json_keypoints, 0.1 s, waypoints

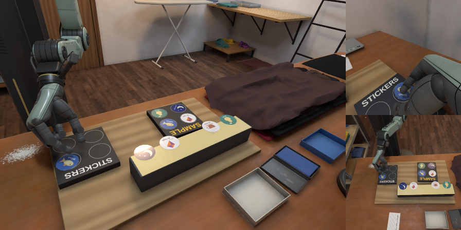R 205 -457 68, 57 -26 -78, -50 -86 -8, 11, tips 19 35 149, 20 77 150, 8 53 89, -14 49 80. Base. Camera 430 -871 457, 7 81 -58, 100 -5 6
{"arm": {"points": [137.1, -425.8, 161.7, 213.1, -443.5, 69.2, 197.4, -470.3, 66.7], "thumb": [19.4, 34.8, 149.0], "index": [20.5, 77.4, 150.3], "middle": [8.0, 52.6, 89.5], "ring": [-13.6, 48.8, 79.6]}, "base": [0.0, 0.0, 0.000]}

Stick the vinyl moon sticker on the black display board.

{"arm": {"points": [151.0, -428.5, 189.8, 227.1, -445.6, 97.3, 211.1, -473.1, 94.7], "thumb": [18.8, 33.2, 148.8], "index": [20.4, 76.5, 149.9], "ring": [-13.5, 48.7, 78.7]}, "base": [0.0, 0.0, 0.001]}
